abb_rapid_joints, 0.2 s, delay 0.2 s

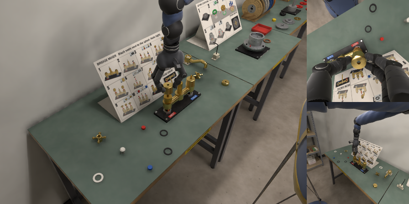R joints 97 45 -116 118 -69 -6 118, 638 -240 177, 0 1 -100, 73 69 1, 36, tips 0 -29 176, 15 29 178, -15 30 178. Torso joints 900. Camera 313 507 844, 34 -64 -69, -88 -47 0
MoveAbsJ [96.9,45.2,-115.5,118.3,-69.0,-5.6,117.6], vmax, fine, tool0;
g_MoveTo 36.1;
Set_thumb [0.0,-29.4,176.2];
Set_index [15.2,28.7,177.5];
Set_middle [-15.2,29.8,177.7];
Set_torso [900.0];

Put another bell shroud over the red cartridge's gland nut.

MoveAbsJ [94.9,44.9,-116.0,117.2,-68.0,-7.2,116.6], vmax, fine, tool0;
g_MoveTo 20.7;
Set_thumb [0.0,-19.3,173.2];
Set_index [15.2,21.5,175.5];
Set_middle [-15.2,20.6,175.6];
Set_torso [901.0];
